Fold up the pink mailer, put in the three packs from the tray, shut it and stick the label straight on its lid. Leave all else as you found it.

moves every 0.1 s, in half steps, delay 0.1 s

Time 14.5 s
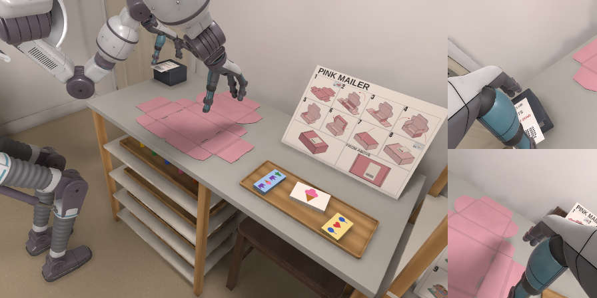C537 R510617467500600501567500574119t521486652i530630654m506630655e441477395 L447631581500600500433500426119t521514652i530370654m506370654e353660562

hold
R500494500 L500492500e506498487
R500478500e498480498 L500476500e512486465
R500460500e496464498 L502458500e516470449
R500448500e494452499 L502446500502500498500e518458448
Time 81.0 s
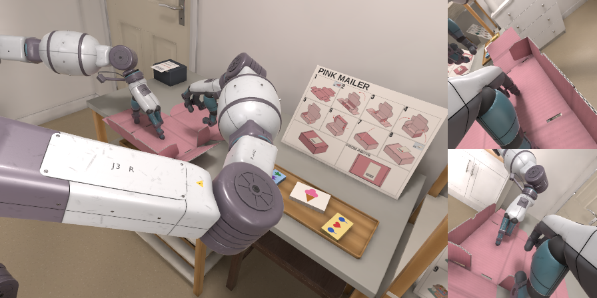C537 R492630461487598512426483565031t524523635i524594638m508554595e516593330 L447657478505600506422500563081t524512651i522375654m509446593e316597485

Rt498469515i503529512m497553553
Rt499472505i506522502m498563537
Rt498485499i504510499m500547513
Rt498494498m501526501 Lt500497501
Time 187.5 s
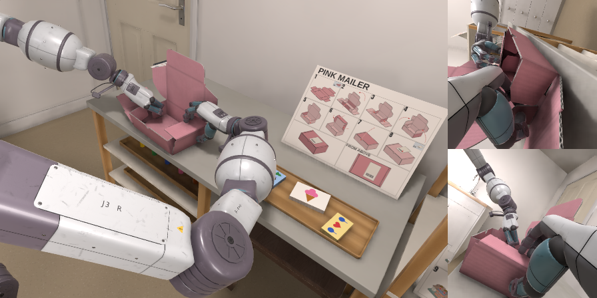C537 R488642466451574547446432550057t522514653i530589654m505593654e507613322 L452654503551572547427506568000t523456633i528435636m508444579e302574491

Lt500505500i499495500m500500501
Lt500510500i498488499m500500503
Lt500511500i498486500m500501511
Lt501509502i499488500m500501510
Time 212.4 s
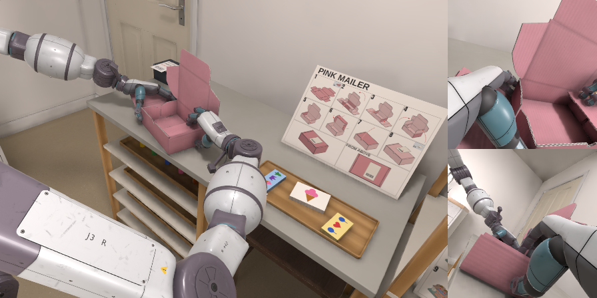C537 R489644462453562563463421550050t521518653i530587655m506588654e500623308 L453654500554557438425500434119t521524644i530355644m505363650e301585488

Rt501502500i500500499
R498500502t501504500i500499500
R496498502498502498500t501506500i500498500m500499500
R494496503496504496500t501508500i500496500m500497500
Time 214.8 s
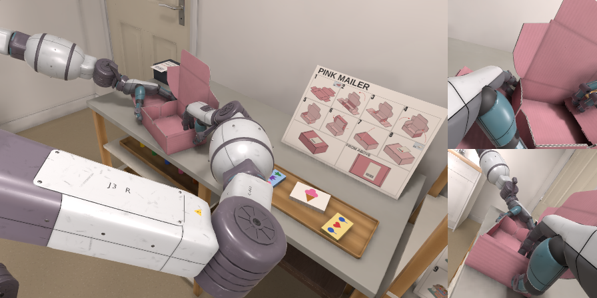C537 R486647464477591533448460575037t521523653i530580654m506581654e516598315 L453654500554557438424500435119t520524644i530355644m506364650e301585488

R495512509468500478500
R495512509470500479500i500499500
R495512509472500481500t501508500i500496500m500498500
R495514508478500483500t501509499i500496499m500497500
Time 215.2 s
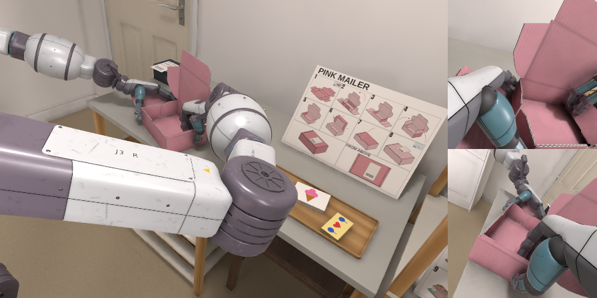C537 R486649464491599513443484581035t521525653i530580654m506581654e520586326 L453654500554557438424500435119t520524644i530355644m506364650e301585488

R497510506485500488500t501510499i500496499
Rt501509499
Rt500506499i500501500
Rt500503500i500502501m500501500 Lm500502501
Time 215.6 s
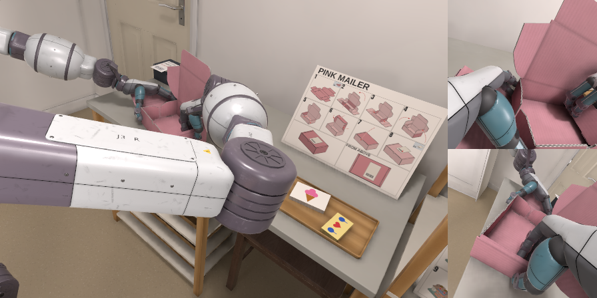C537 R486651465498600504443495582030t522527653i530576653m506578654e520581332 L453654500554557438424500434119t520524644i530355644m506363650e301585488

Rt500501500i500502501 Lt499499501i500502501
Rt500501500i500502501m500502501 L500500496t501500500i500501500m500501500
Rt500501500 Lt501500500i500499500m500499500
Lt500501499i500499499m500499499
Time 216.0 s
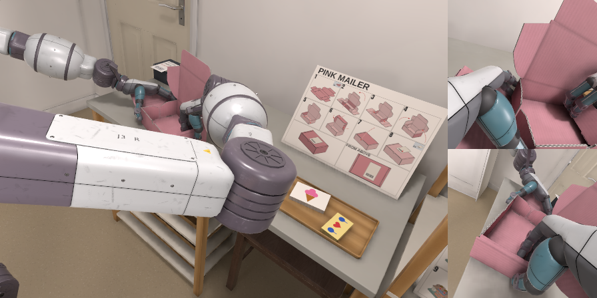C537 R485651465498600504443495582034t521525653i530579654m506580654e520581332 L453654500554557438425500434119t520525645i530354644m505363650e301585488

Rt500501500i500501500 L500500496t502502499m501499499
R500502500 Lt500501499i500501500m501499499
hold
hold
hold
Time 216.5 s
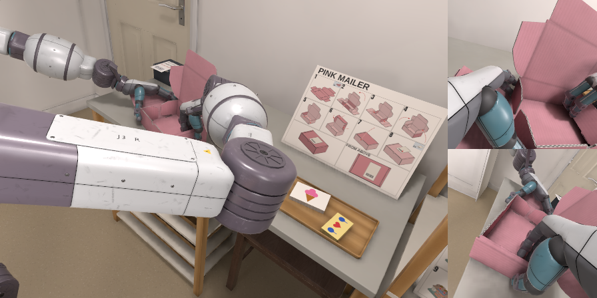C537 R485651465497600504443495582036t521524653i530580654m506580655e520582332 L453654500554557438425500434119t521527643i529352642m505361649e301585488

Lt499500500i501502501
L500500500i501503501
Lt499499500
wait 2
Lt500495503i500506503m501502501
L502500498t501488505i500510504m500505501
Lt501480507i500514505m500507501
Lt501482506
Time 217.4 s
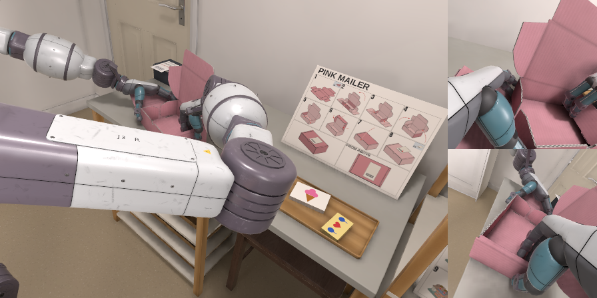C537 R485651465497600504443495582037t521524653i530580654m506580655e520582332 L453654500554557438425500434119t521524645i530355643m505363649e301584488

Li500510504m501505501
L502500498500500500500t501487504
hold
Rt501503500 Lt501488504i499509504m501504502
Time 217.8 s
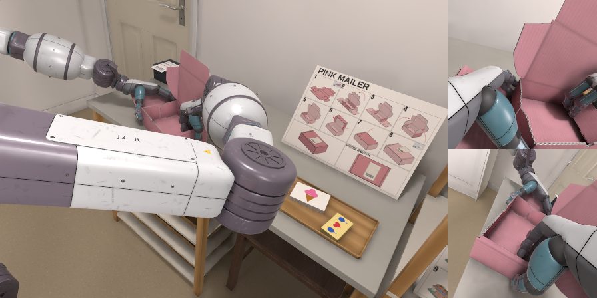C537 R485651465498600504443495582037t520523653i530580654m506580655e520582332 L453654499554557438425500434119t521521646i530356643m505365650e301584488

Rt502506500i500498500 Lt501492503i499508504m501503502
R500506500496500498500t502515498i500492498m500497499 Lt501494502i499506503
R500508498491502495500t503526495i500486496m500493497e500484516 Lt501496501i499504502m501501500
R500510498489502495500t504532492i499483494m500491496 Lt501499500i500503501m501499500
R500512500491500495500 Lt501501500i500502501
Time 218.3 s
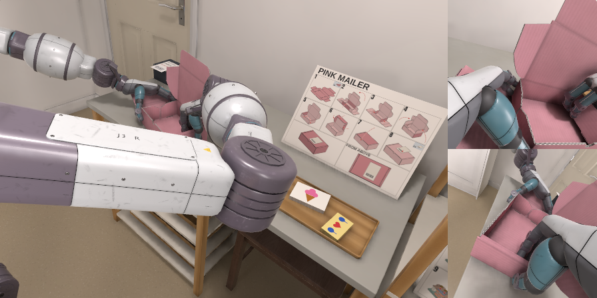C537 R486652464500600502443499582028t520528653i530574653m506577653e520580333 L453653500554557438425500434119t521521647i530356644m505365651e301584488

R500510500t504527492i500489497m500493499 Lt501503499i500502501m501499500
R500508498i500489497 Lt501503499
R500506496506500505500i500488496m500495499 Li500502501
R501504494513500509500t503523493i499486495m501494499 Li501502501m501499500
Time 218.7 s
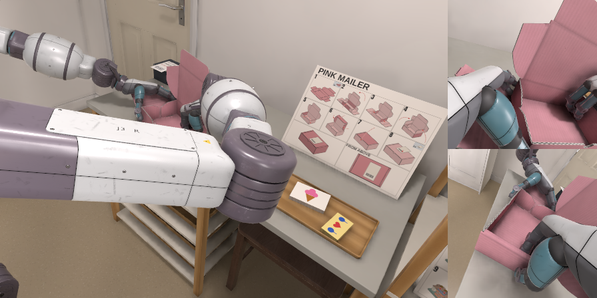C537 R487652463503600497444503582010t521539651i530568652m506569651e520579335 L452653500555557439425500433119t521524646i529354643m504363650e301584488

R505502491517500514500t503524493i499485495m501493498 Lt500501500i501506504m501495498
R505500491519498514500 Li501507505m502494497
R505498492521500514500m500492497 Li501509505
R505496494521500514500i500483493m500491496 Li501508504
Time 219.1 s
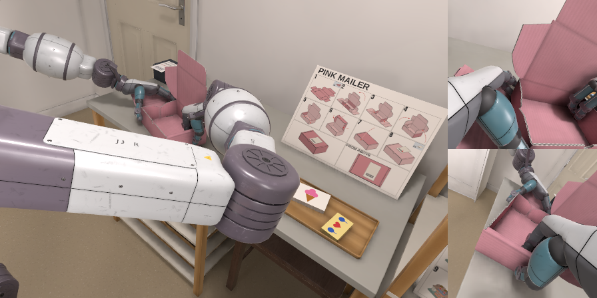C537 R487652462495600508443491582007t521541651i529568653m506569653e520583328 L453653500554557439425500433119t521525645i529355645m505359648e301584488

R502496496515500512500 Li501508504m500501500
R502496500509500507500 Lt500498501
R500496502 Li501507504
Rt504520493m501490494 Lt501497501i501507503
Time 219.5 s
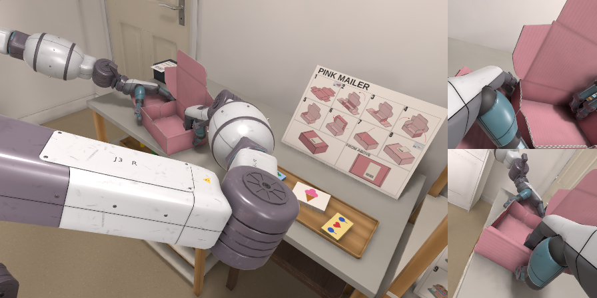C537 R488651461488598518445479580007t521542651i529568654m506569654e520587321 L453653500554557439425500434119t522527645i530358647m506358647e301584488

Lm500500501
Lt501496501i500508503
hold
hold
R500496504502498500500 L499502494500500502500t501497502
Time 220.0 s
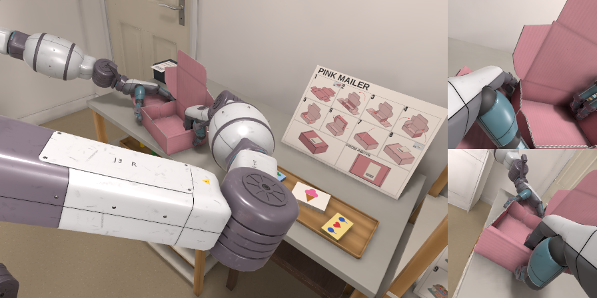C537 R488651461488598518445478580007t521541651i529568654m507569653e520588321 L453653500555557439425500434119t523526645i530358647m506358648e301584488

R501496506502496500500 L497502494500498500500
R503496508502494500500t503520494i500484493m500489494 L495502491500496500500t500496502i500508503
R503498508502492502500 L493506491500494502500t499495502
R503498508502490502500 L493502491500494502500
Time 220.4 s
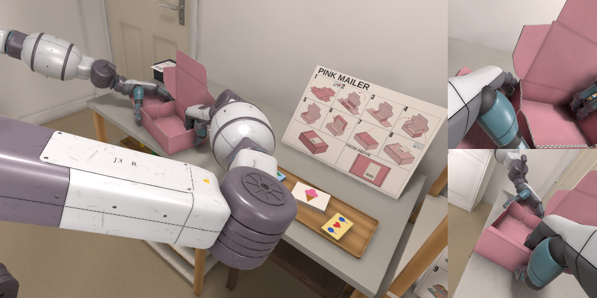C537 R488651462487598518442478578007t521541651i529568654m506569653e519588322 L452653499557557441427500431119t523527645i530359647m506358648e300583488

R503498508502490500500e498500516 L493502489500494500500t499494502
R505498511500490500500 L493502489500492500500i501509503
R505496511500490500500 L493504489500492502500i501509503
R505498511500490500500 L493502489500492502500i501509503
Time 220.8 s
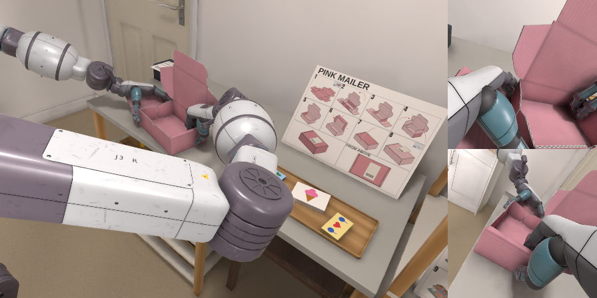C537 R489651463486598517437478574007t521541652i529568654m506568653e519589325 L451653498560557445432500426119t522526645i530359647m506358648e298580488

R505498509502490500500 L493502489500492500500
R505498511502490502500i500485493m501489493 L493502489500492500500t499494502
R505498509502490502500 L493502489500492502500i500509503
R505498511500490500500 L493502489500492502500t499494502
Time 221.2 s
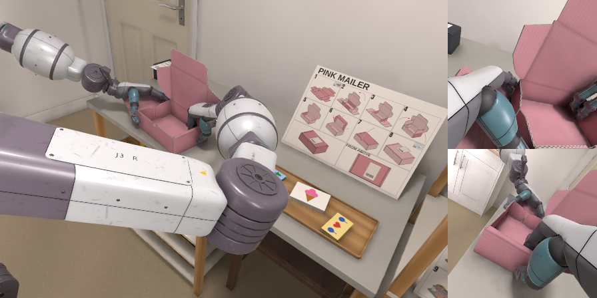C537 R490651465484597516431478569007t521541652i529568654m507568653e518590329 L449653497564557449438500422119t521525645i530358646m506358648e297574490

R503498508500490500500 L495502489500492500500
R503496508500492500500 L495504489500492500500
R503498508502492500500t503519494m500488493 L495502491500494500500t501494502i500510504
R503498508502492500500 L495502491500494502500t502494502
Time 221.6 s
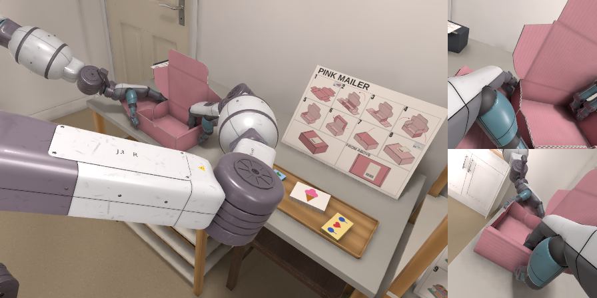C537 R491651466484598515427478565007t521541652i529567653m507568652e517590333 L448653495568557453443500418119t521525645i531359646m506358648e298568491

R501500506500494502500 L495504493500496502500i499510504
Lt503495502
R500498502 L500502498500500500500t504495502
R500498502502500500500 Li499511504
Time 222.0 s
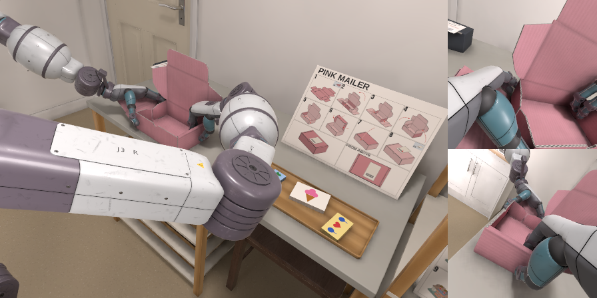C537 R491651467483598514425478562007t521541652i529567653m506568652e516591336 L447653494569557455445500416119t523525645i530358646m506358648e299565492

Lt503495502
Ri500486494m500487492 Lt503495503
Rt502515496i500489496m500490494 Lt501497502i499509503m500498498
R498498500t501505499i500496499m500497498 Lt500497502
